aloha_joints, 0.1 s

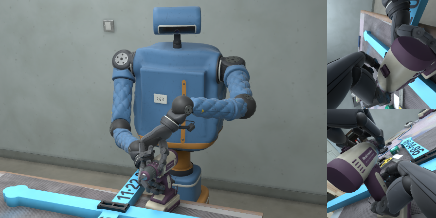R joints 39 -6 -38 70 -164 26 -99, 631 138 85, 23 92 -31, 97 -24 0, 45, tips 17 15 124, 26 77 125, 6 75 124, -14 42 56. L joints 81 22 -63 66 74 -62 -72, 700 117 182, 66 14 -74, 4 97 22, 26, tips 15 -17 123, 26 -75 125, 6 -44 70, -13 -40 62. Torso joints 448. Camera 1920 587 858, -89 -31 -34, -32 95 -2
[1.412, 0.388, -1.105, 1.157, 1.292, -1.078, -1.261, 0.27, 0.015, -0.017, 0.123, 0.026, -0.075, 0.125, 0.006, -0.044, 0.070, -0.013, -0.040, 0.062, 0.675, -0.101, -0.668, 1.222, -2.870, 0.458, -1.722, 0.47, 0.017, 0.015, 0.124, 0.026, 0.077, 0.125, 0.006, 0.075, 0.124, -0.014, 0.042, 0.056, 0.448]

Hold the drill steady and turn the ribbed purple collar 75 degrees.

[1.358, 0.408, -1.012, 1.120, 1.417, -1.038, -1.325, 0.12, 0.018, -0.035, 0.120, 0.024, -0.054, 0.120, 0.006, -0.044, 0.068, -0.013, -0.041, 0.059, 0.673, -0.100, -0.668, 1.225, -2.872, 0.457, -1.722, 0.31, 0.019, 0.044, 0.117, 0.025, 0.060, 0.121, 0.006, 0.060, 0.120, -0.013, 0.042, 0.056, 0.448]
